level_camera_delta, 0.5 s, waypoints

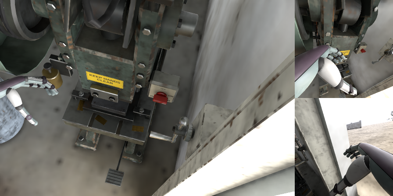R 103 869 -126, 10 60 79, 97 -25 7, 114, tips 15 -24 137, 21 109 141, 4 109 141, -13 110 136, -28 111 118. L -242 802 347, 69 67 -28, -36 -3 -93, 98, tips 14 15 140, 21 -99 142, 4 -97 141, -13 -98 138, -29 -113 117. Camera 1940, 9 90 43, 100 -10 0

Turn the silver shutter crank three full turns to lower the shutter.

L500500500500500500448t500474500i503532499m500524499r501525498l499528509
